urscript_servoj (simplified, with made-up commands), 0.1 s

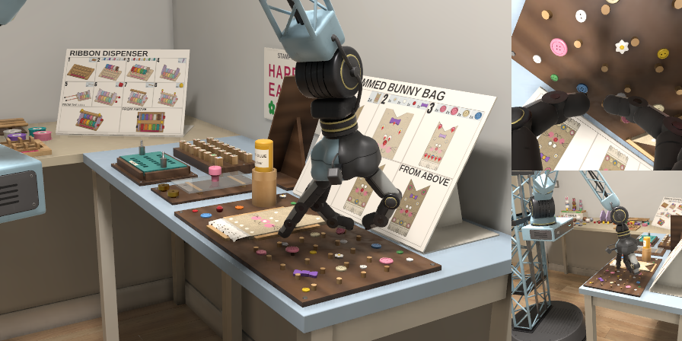R joints 52 40 29 114 -43 21 -110, 648 -309 41, 24 -7 -97, -44 88 -17, 14, tips 0 -20 158, 30 125 156, 0 17 160, -30 125 157. Torso joints 476. Base. Camera -202 -1001 426, 64 72 -26, 75 -66 0
servoj([0.9053, 0.6914, 0.5013, 1.9870, -0.7453, 0.3667, -1.9171])
rq_move(231)
set_thumb([0.000, -0.020, 0.158])
set_index([0.030, 0.125, 0.156])
set_middle([0.000, 0.017, 0.160])
set_ring([-0.030, 0.125, 0.157])
set_torso([0.476])
set_base([0.000, 0.000, 0.0000])

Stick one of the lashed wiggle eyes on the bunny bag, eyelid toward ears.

servoj([0.8898, 0.6912, 0.4789, 1.9963, -0.7600, 0.3419, -1.9007])
rq_move(232)
set_middle([0.000, 0.018, 0.160])
set_ring([-0.030, 0.124, 0.157])
set_base([0.000, 0.000, 0.0001])
